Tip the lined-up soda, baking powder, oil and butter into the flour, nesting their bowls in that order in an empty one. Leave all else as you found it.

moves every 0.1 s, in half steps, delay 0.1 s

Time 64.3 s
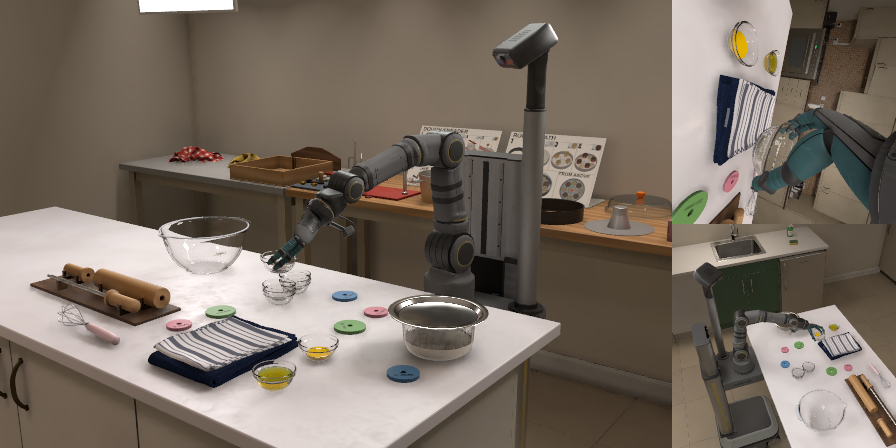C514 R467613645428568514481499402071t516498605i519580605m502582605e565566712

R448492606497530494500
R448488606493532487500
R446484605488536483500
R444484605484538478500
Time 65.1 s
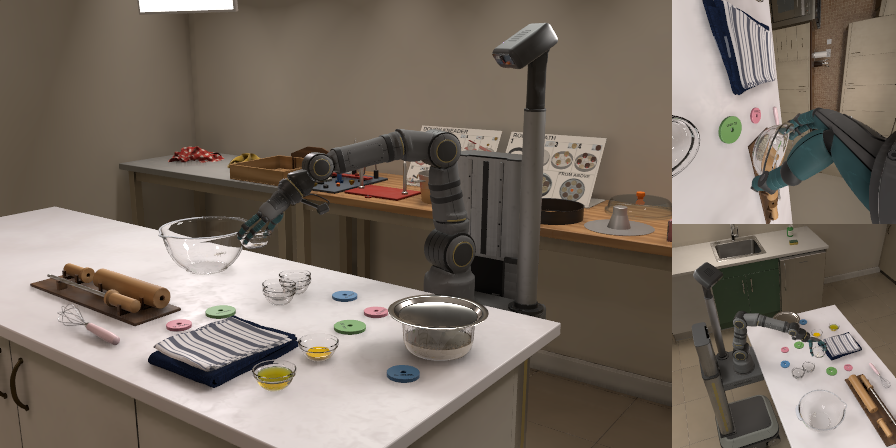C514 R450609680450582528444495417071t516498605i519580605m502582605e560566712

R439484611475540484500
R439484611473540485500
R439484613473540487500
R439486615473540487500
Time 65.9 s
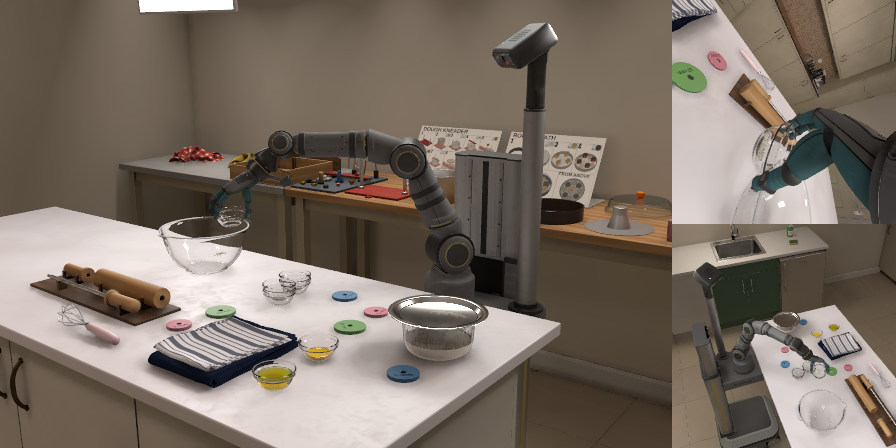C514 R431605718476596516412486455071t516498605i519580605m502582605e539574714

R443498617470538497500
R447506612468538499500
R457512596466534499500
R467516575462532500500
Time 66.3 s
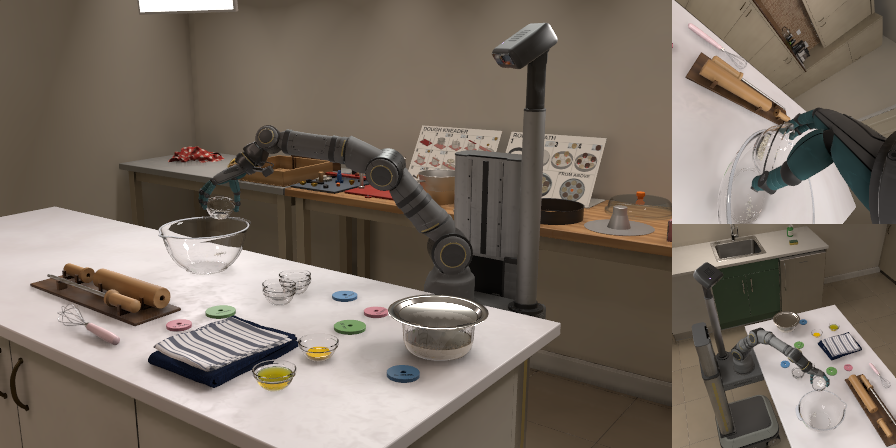C514 R422605737481598504404482478071t516498605i519580605m502582605e527583722

R479520550459528504500
R489522533457524506500
R496524522455522506500
R498524520455522508500
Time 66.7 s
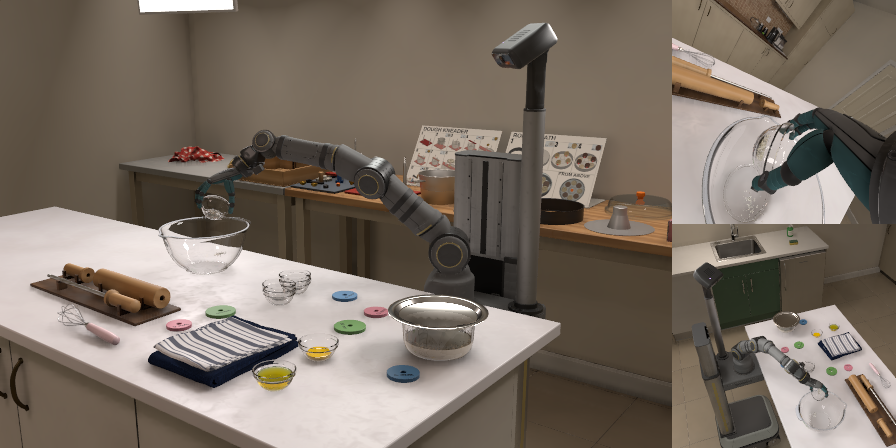C514 R419608745479596484402478498071t516498605i519580605m502582605e525586727

R500518518455522510500
R500508518457522510500
R502502518457522512500
R504498516457522512500
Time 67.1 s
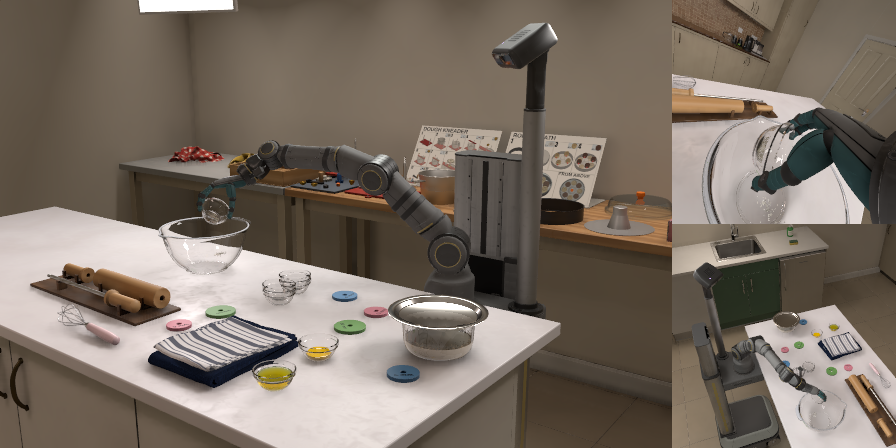C514 R418611748470588463405475517071t516498605i519580605m502582605e528584729

R506498519457522514500
R506498517456520516500
R506500517458520516500
R508500517458522518500
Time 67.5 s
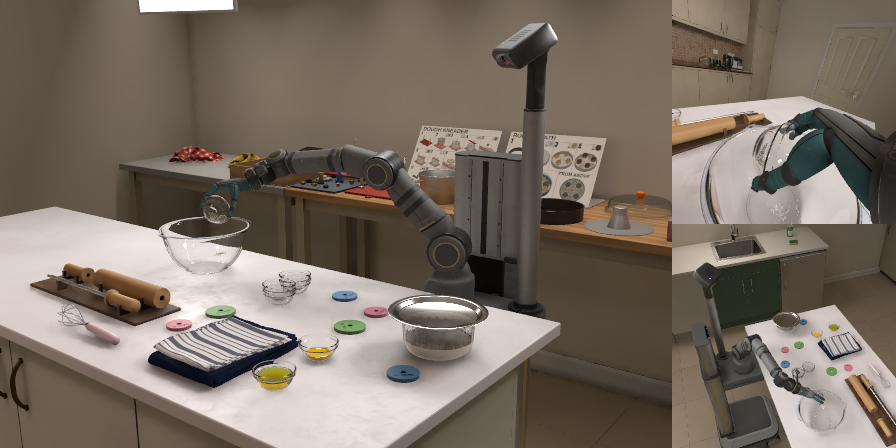C514 R419610750458573447410474535071t516498605i519580605m502582605e532581731

R510502517460522518500e522484502
R511502515460522520500
R511504515460522520500
R511502513462522523500
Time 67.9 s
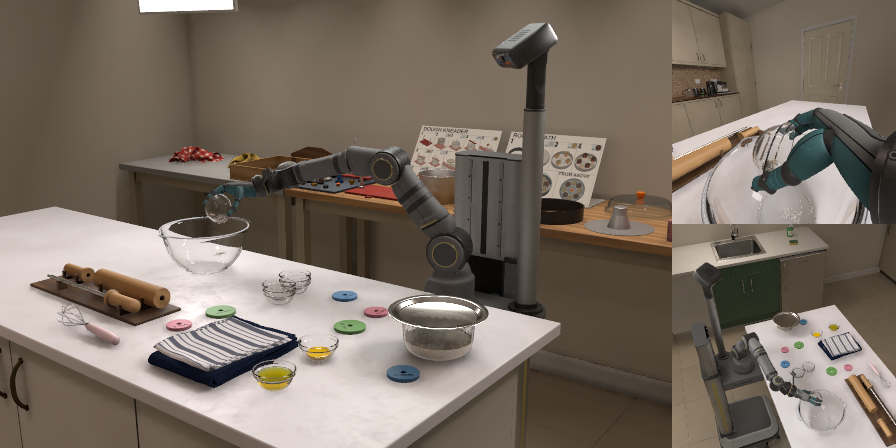C514 R420610753444554438418474552071t516498605i519580605m502582605e535578732

R513502513462518525500
R513500511462512525500
R511496513462506525500
R509494513462504525500
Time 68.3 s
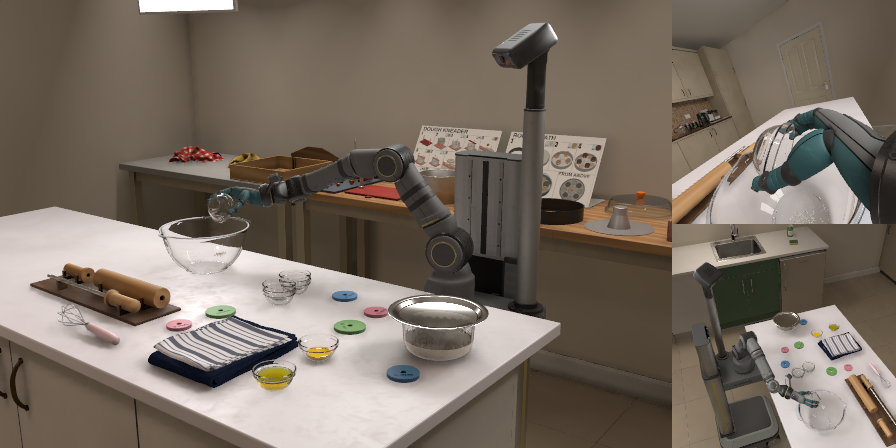C514 R422609755432531434427477565071t516498605i519580605m502582605e537578733

R509492513463502527500
R507492511466500525500
R505494509474500520500
hold
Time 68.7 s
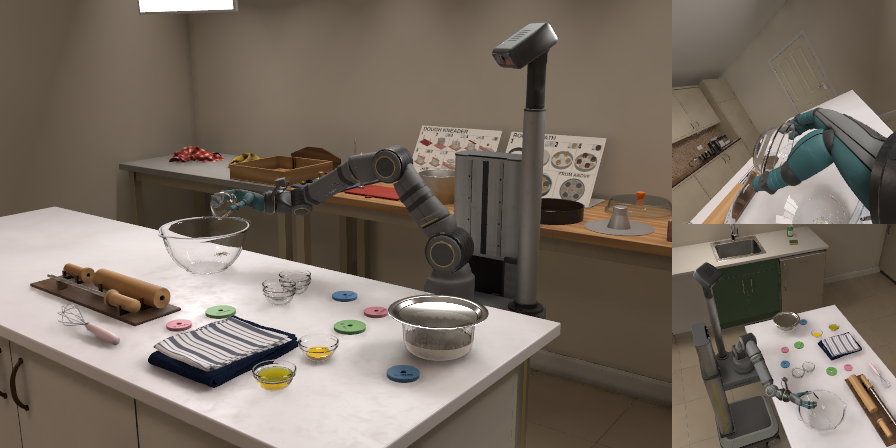C514 R423607757428507431431481570071t516498605i519580605m502582605e536580736

hold
hold
hold
hold
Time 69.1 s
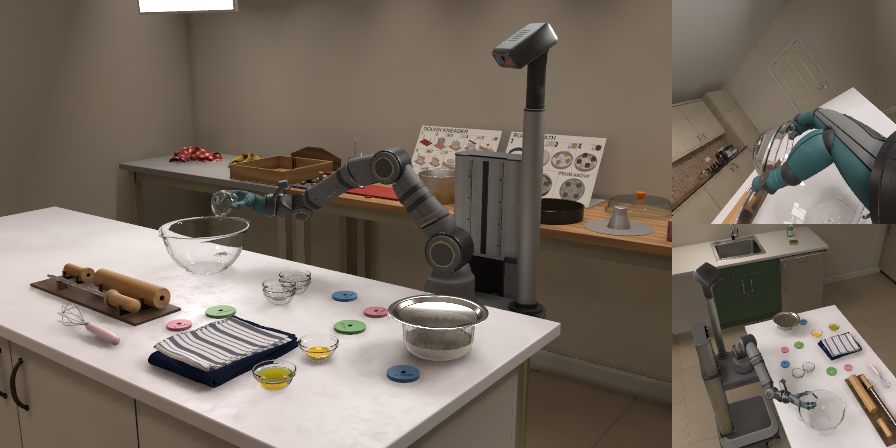C514 R423607757428502430431482570071t516498605i519580605m502582605e535580736

hold
R500500496
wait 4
R500498498502500498500
R498500496506500497500
R497502492515500489500
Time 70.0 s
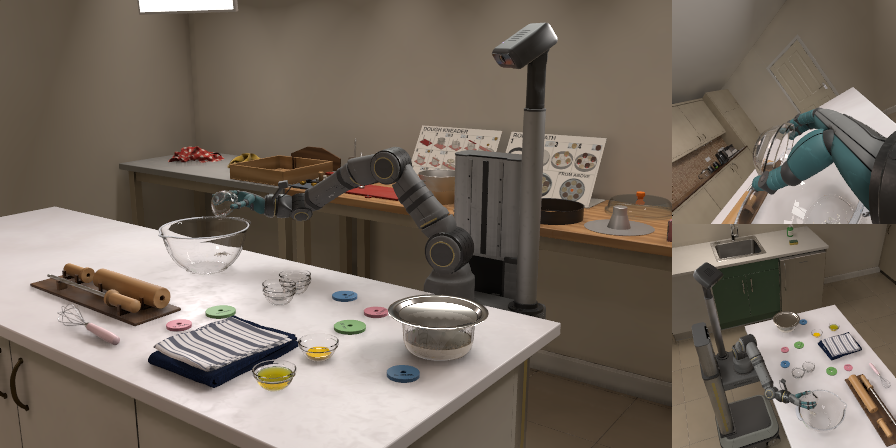C514 R423607757428502431431482570071t516498605i519580605m502582605e535580736

R493504489526500482500
R491506487532500477500
R491506485536500475500
R489504485539496473500
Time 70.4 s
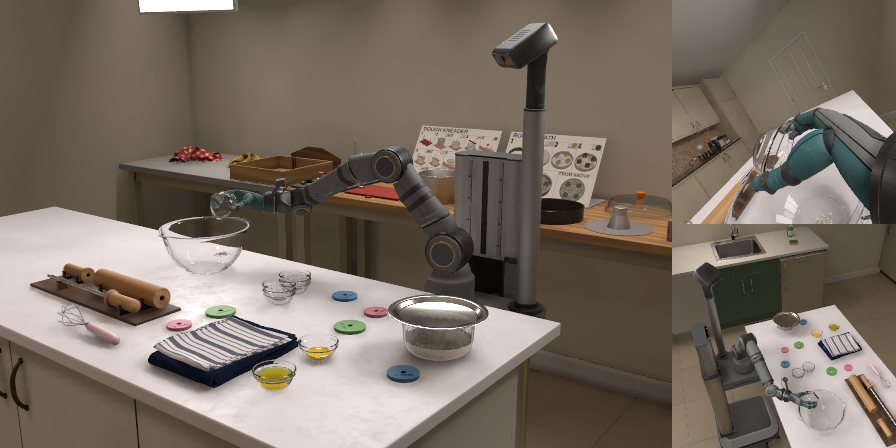C514 R422609756429519432429479567071t516498605i519580605m502582605e536578734

R489500485539492473500
R489498487538488475500
R489498487538484475500
R487496485540480478500
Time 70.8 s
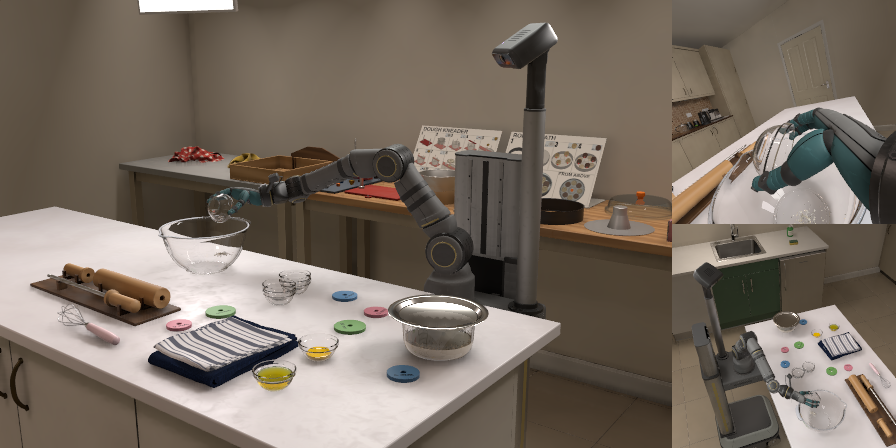C514 R421610753437543435423476559071t516498605i519580605m502582605e536578732

R487496485540480478500
R490496483542480480500
R492494481542480480500
R492486481542478482500
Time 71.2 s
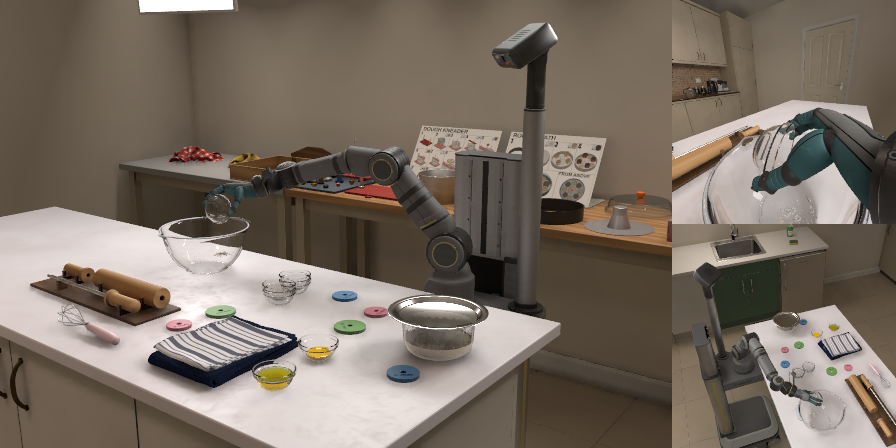C514 R419610751451565442414474543071t516498605i519580605m502582605e532580731

R492478481542478482500
R494472479544478484500
R496470480543478486500
R498468480543480488500
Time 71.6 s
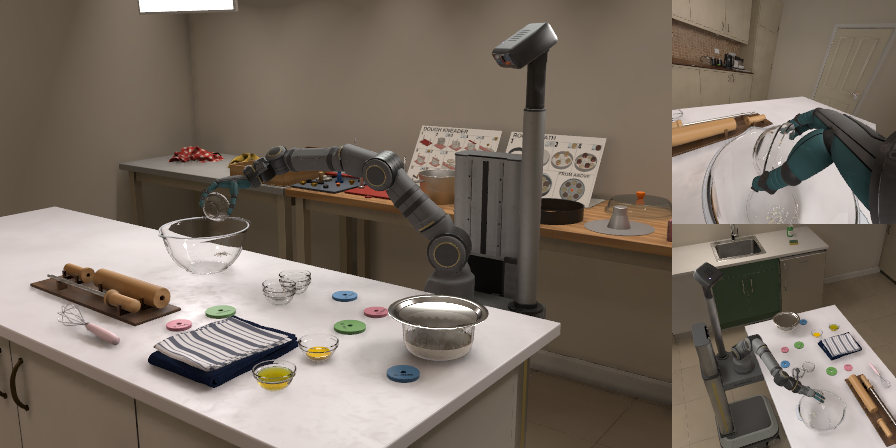C514 R419607749466582454407475525071t516498605i519580605m502582605e528583729

R498468478543480490500
R507472467545480490500
R519476452547482490500
R537486431547486492500
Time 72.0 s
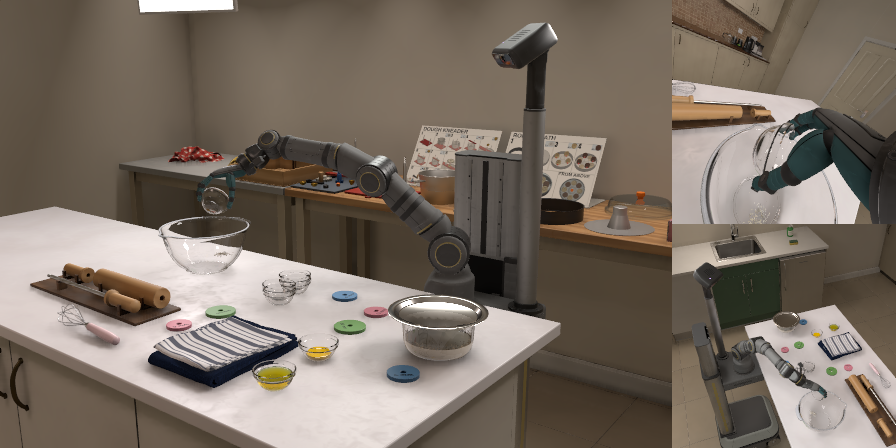C514 R419603745475593473403477508071t516498605i519580605m502582605e526585726

R552498413549488493500
R564506398549490493500
R573512390549492493500
R575518388549494493500
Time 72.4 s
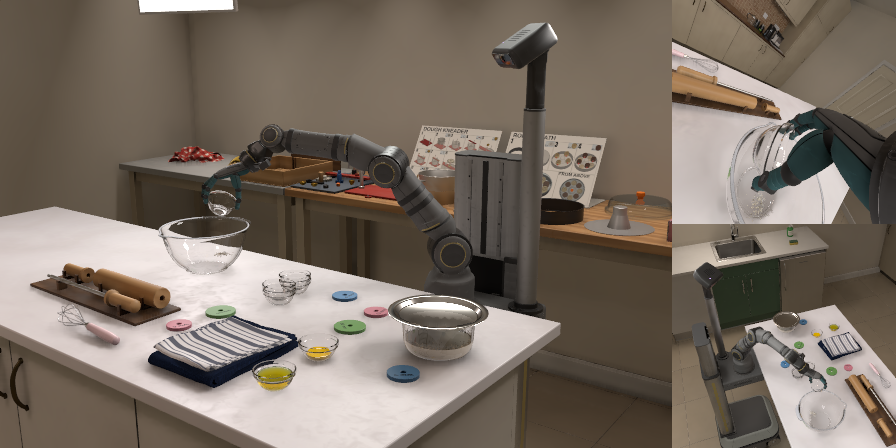C514 R428603732480598499402480495071t516498605i519580605m502582605e539574714

R577520387551494495500
R577524389551494495500
R577528389551492495500
R575534390549492495500
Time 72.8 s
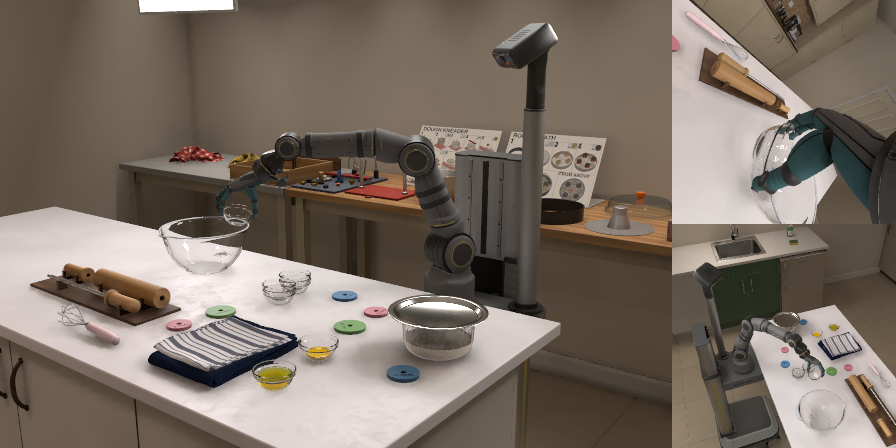C514 R441607714483595526402486487071t516498605i519580605m502582605e553568708

R574538392549494495500
R574544394551494497500
R572550398552494499500
R569562404552494499500
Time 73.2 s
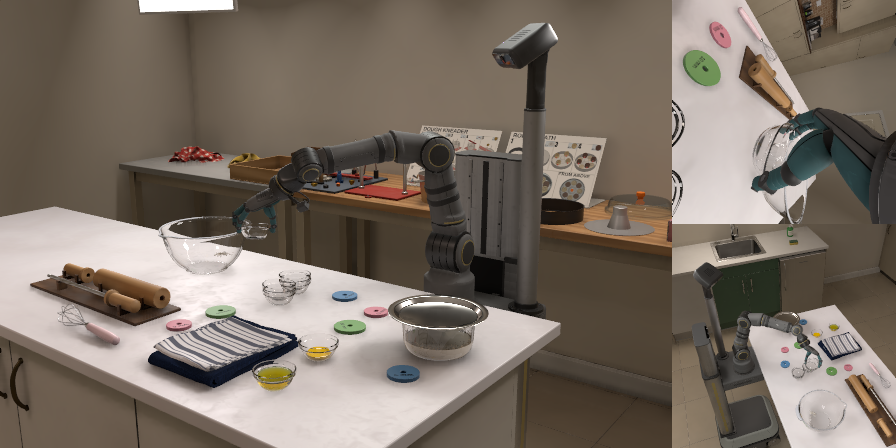C514 R453613697484584551402494480071t516498605i519580605m502582605e559567707

R565572412548494499500
R551568432534498499500
R535554453518502500500
R519534474
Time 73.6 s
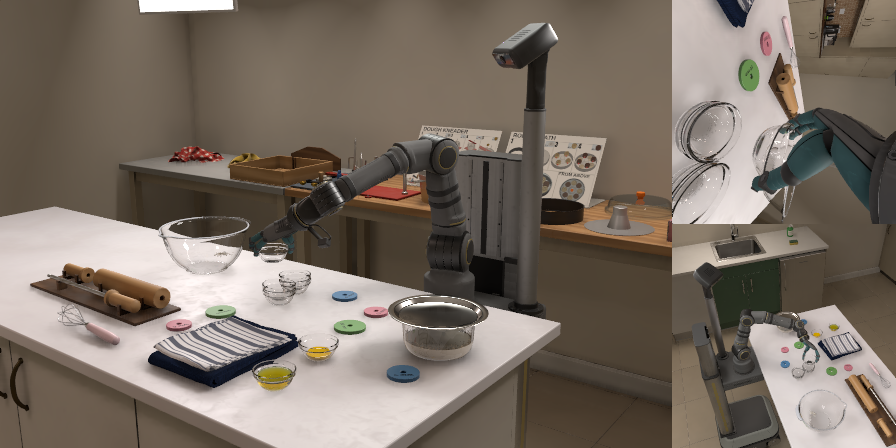C514 R463624684483569570403499476071t516498605i519580605m502582605e559568700

R507520487502504498500
hold
hold
hold
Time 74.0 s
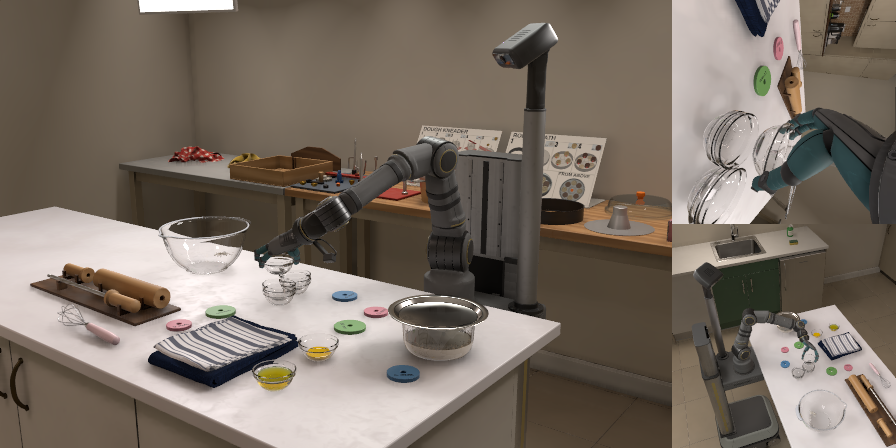C514 R465627681484568572402500478071t516498605i519580605m502582605e559569698

hold
hold
hold
R500500502
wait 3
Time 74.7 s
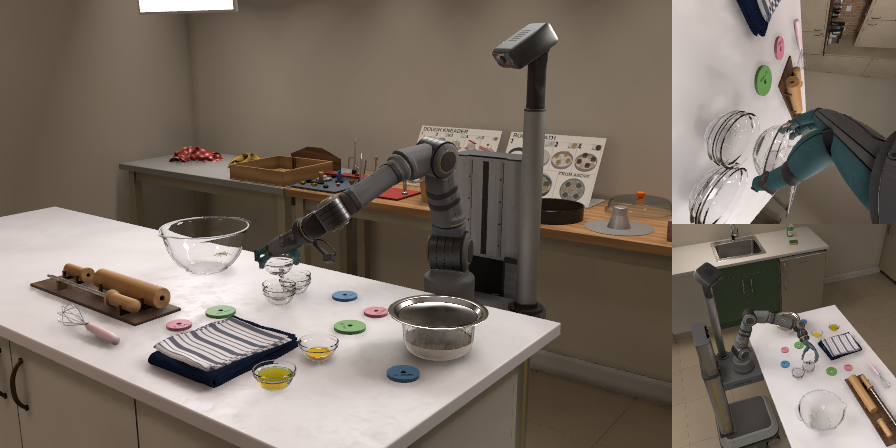C514 R465628682485568572402501479071t516498605i519580605m502582605e559569698

R498512500
R500528502
R500546502
R500554502
R500554500
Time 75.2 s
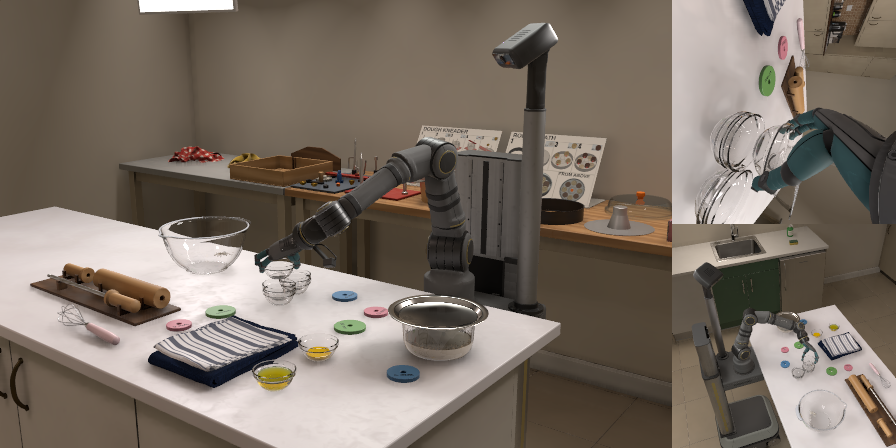C514 R465632682485568572402500479071t516498605i519580605m502582605e558570696

R500544500
R500528500
hold
hold
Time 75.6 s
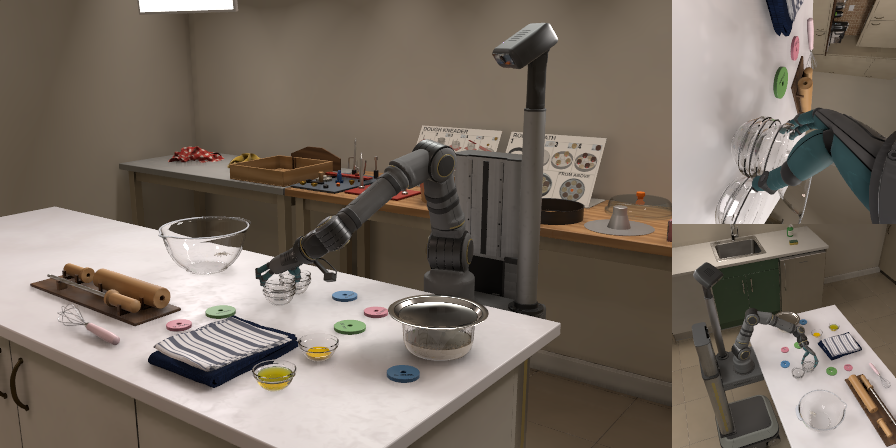C514 R465639682485568572402500479071t515497604i518580605m502582605e557571694

hold
R498502502t500512501i500493501m501493500
R498500502t500504500i500498500m500497500
Rt500499500i500501500m500501500
Ri500502500m500502500
Rt500499500i500502500m500502500
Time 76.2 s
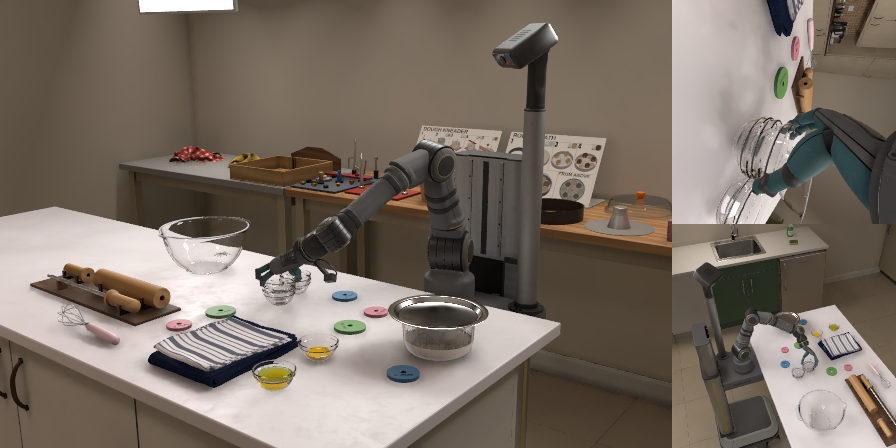C514 R465639682484568572402500479075t515495604i518581605m501584605e557571694

R498498500t500499500i500502500m500502500
R498482500t500495500i500507500m500505500
R500468496500498500500t499489497i501513497m501510498
R503460470500490500500t499490496i500514495m502510497
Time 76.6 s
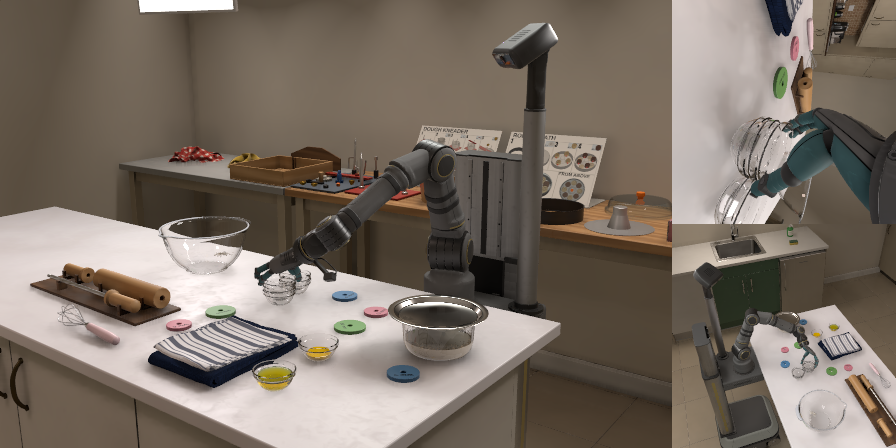C514 R465637682485568571402500478081t514490603i518589604m501589605e557570695

R506462440500478500500t499494497i500507497m502506498
R508474410500466498500i500501499m501502499
R510484394498458498500
R511492386498454498500i500500499
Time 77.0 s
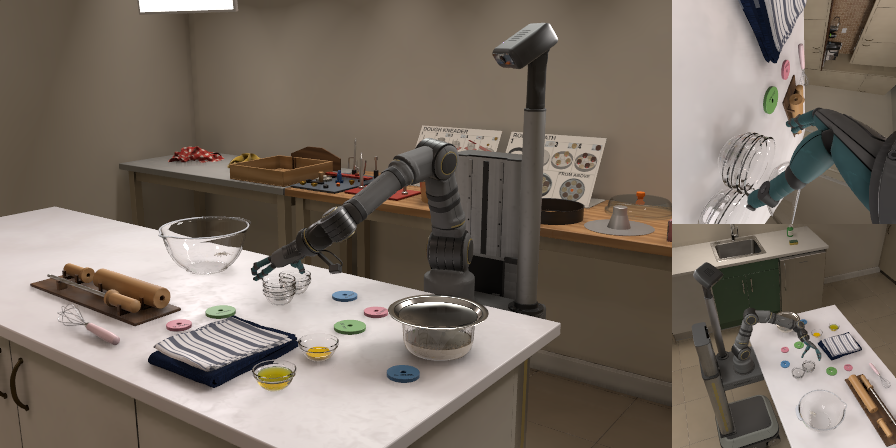C514 R466632669474568568407501463081t514484601i518593603m503595603e559570695

R511496385498452498500
R511496383498450498500t499500500
R511498385498450498500i500503498
R511498385498450498500i500503498
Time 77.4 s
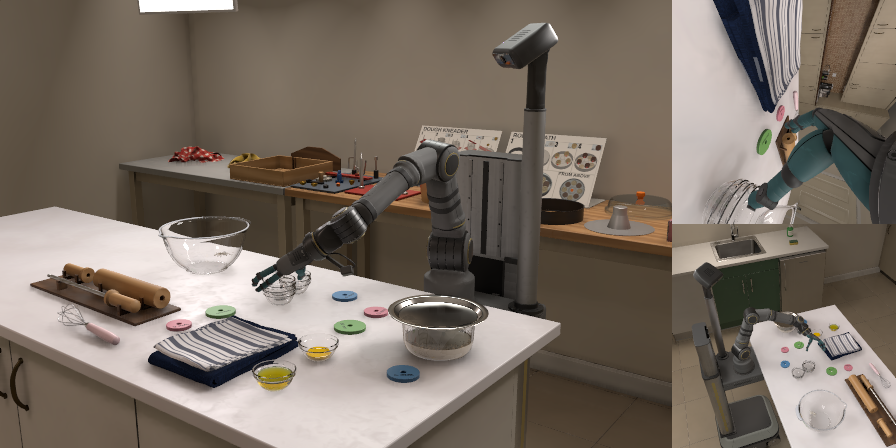C514 R467631650457569558421502439081t513484600i518591603m503595603e559571693

R509498384498450498500i500503498
R509498384498450498500i500503498
R509498384496450498500i500503498
R509498386496450500500i500503498
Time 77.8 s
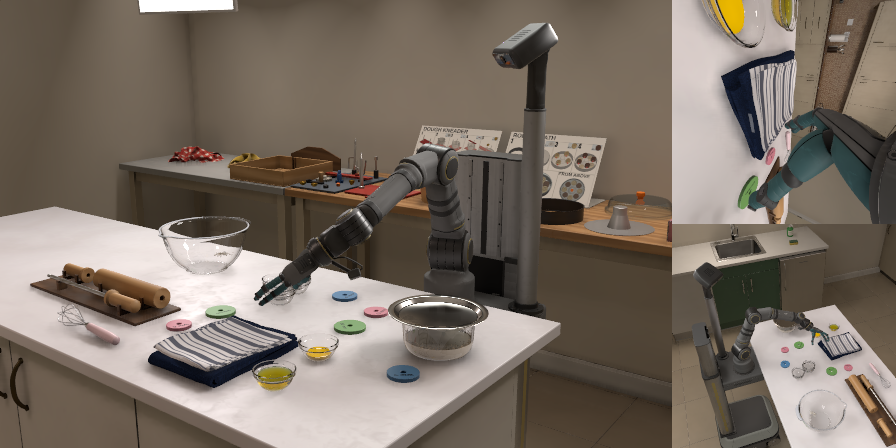C514 R468631630443570543441502419081t513484601i517591603m503595603e557573689

R508498388498450500500i500503498
R506498388498450500500
R507498386498450498500
R507498386498450498500
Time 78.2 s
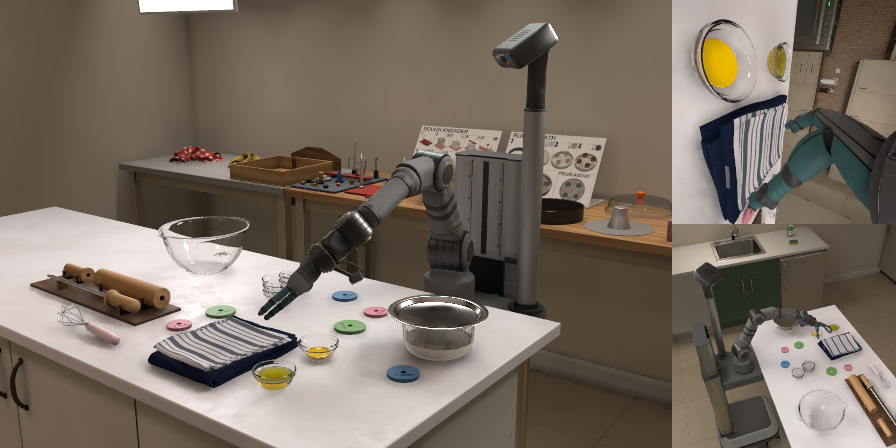C514 R470631610434571525467502406081t513484601i517591603m503595603e553576684

R507498386496450498500
R504500388496448498500
R504500388496448498500
R504498388498450498500
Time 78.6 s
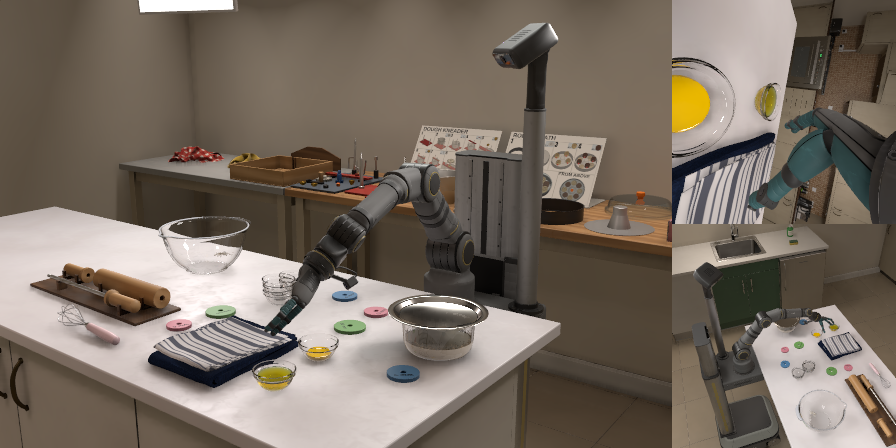C514 R471631590431572504495502400081t513484601i517591603m503595603e543583680

R504498390498452498500
R500498410498458498500
R498500436496464498500
R498500462496476498500
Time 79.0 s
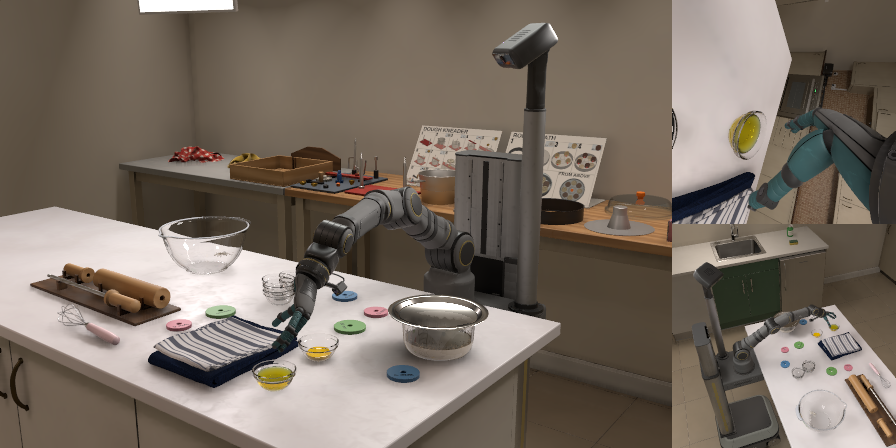C514 R472631573433573487520501402081t513484601i517591603m503595603e534598673

R496500480498486500500
hold
hold
hold
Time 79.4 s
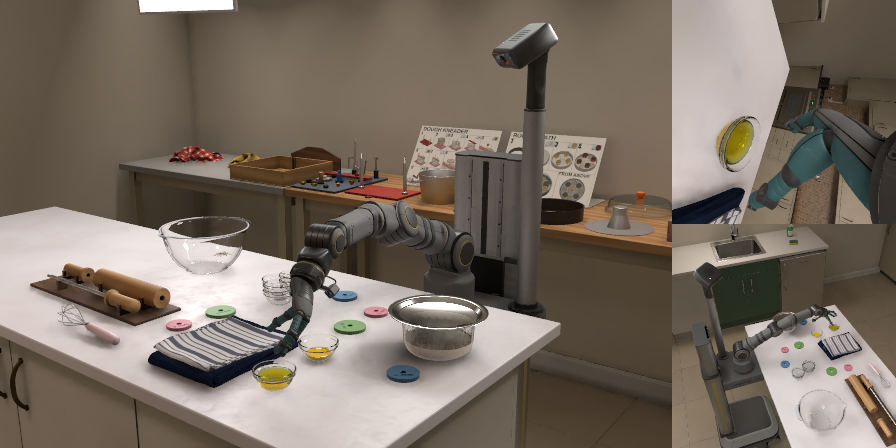C514 R472631570434573483526501403081t513484601i517591603m503595603e533603671

hold
R496522496
R495544493
R493562491i500503498
R495562493
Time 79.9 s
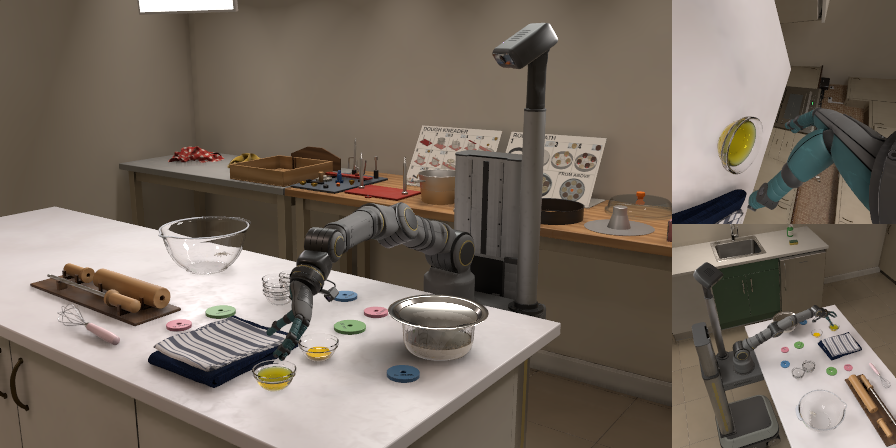C514 R471635569434573482526501403081t513484601i517591603m503595603e532605670

R496556498
R498546500
R500532502
R500520502
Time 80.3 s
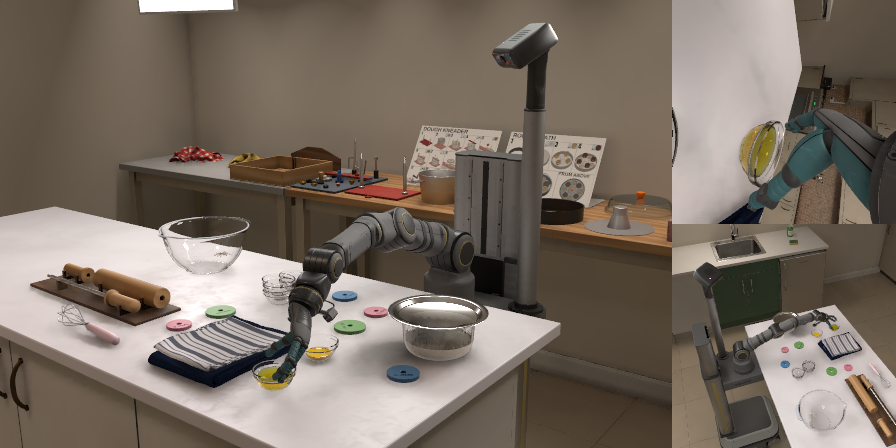C514 R471644569434573482526500403081t513484601i517591603m503595603e531606670

hold
R500504500
hold
hold
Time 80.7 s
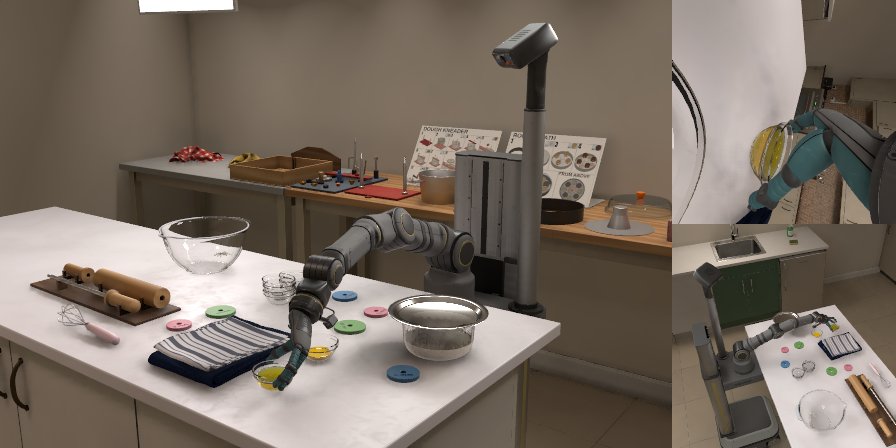C514 R471646569434573482526501403081t513484601i517591603m503595603e531606670

hold
Rt500503501i501497501m500494502
Rt501511504i501499500m500491501
Rt501507503i501491503m500491502
Rt502513504i501500500m500491501
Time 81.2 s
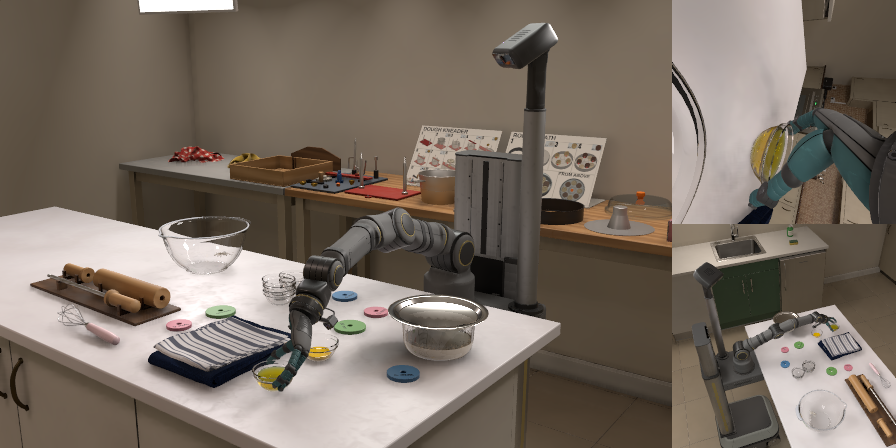C514 R471646569434573482526500403081t513490603i518587605m503588604e531606670

Rt501504501i501504499m500491501
Rt502509501i500494501m500491500
Rt501506501i500490502m500492500
Ri500492502m500491499
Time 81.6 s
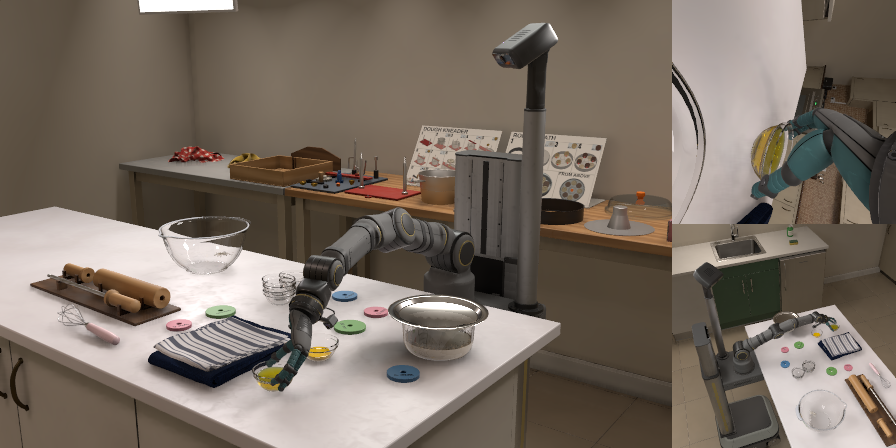C514 R471646569434573482526501403077t514493603i519585606m503579605e531606670

Rt500507501i500495501m500491499
Rt500509502i500501500m500491499
hold
hold
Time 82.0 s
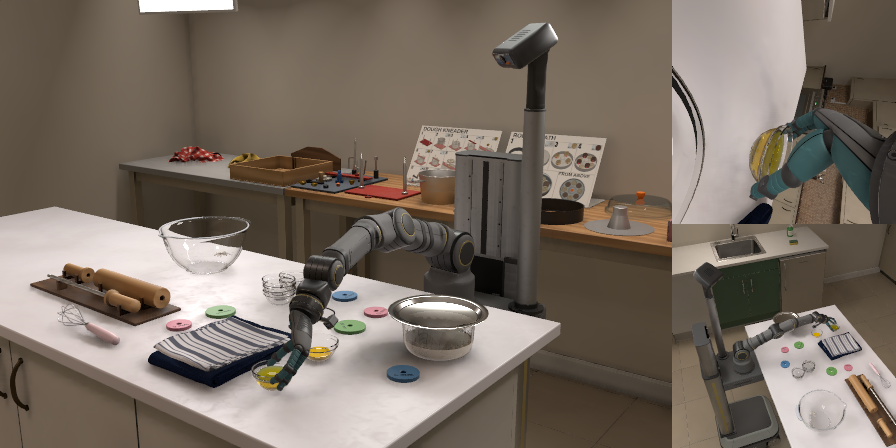C514 R471646569434573483526501403074t514492603i519581607m503576605e531606670

R498488502
R500474502
R501448506
R507428511
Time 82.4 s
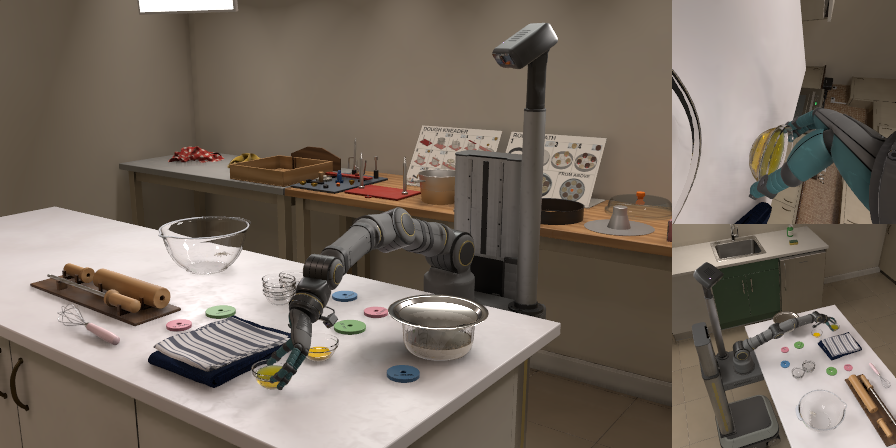C514 R471644569434573482526501403075t515492604i519583606m503576605e531605670

R512422519t498509502i500499500
R514430523i500498500
R512452519
hold
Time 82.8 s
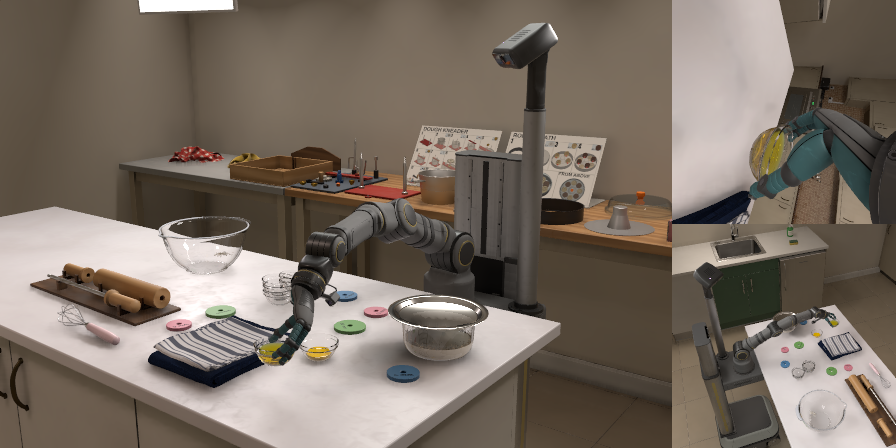C514 R473632572434573482526500404075t515491604i519581606m503577605e533598673

hold
hold
hold
B499497500
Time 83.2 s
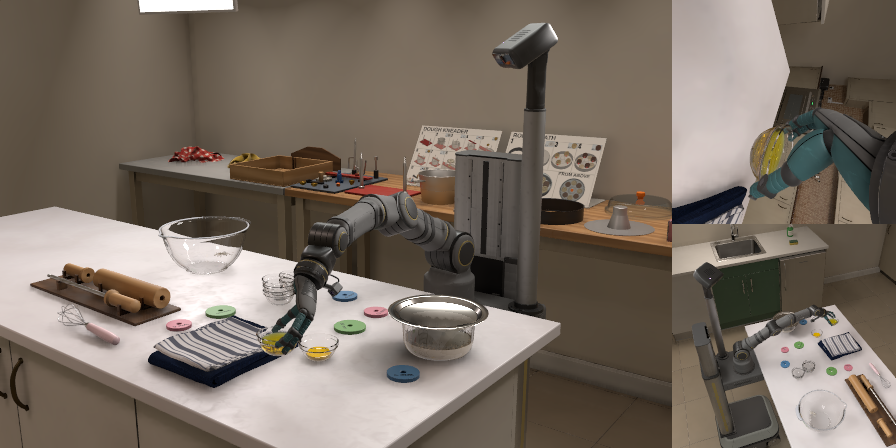C514 R473631572434573482526501403075t515491604i519581606m503578605e533598674

B496487500
B492472500
B488460499
B486454499
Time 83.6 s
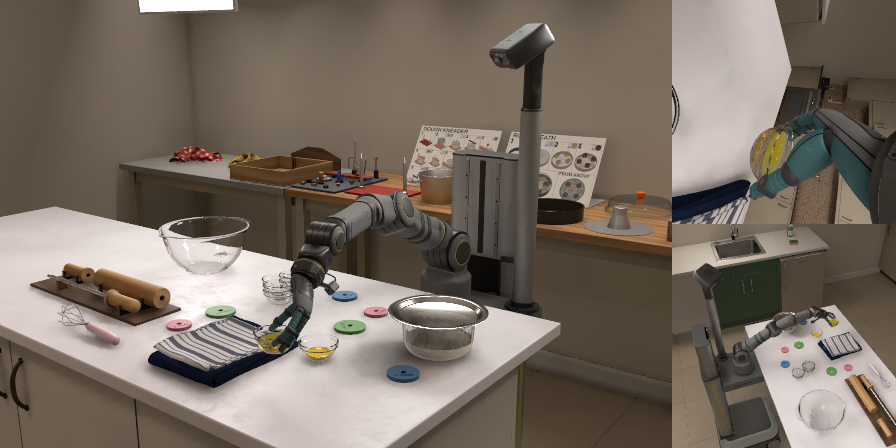C514 R469631579434573483526501403075t515491604i519581606m503578605e527598683

B487457499
B490467500
B495483500
hold
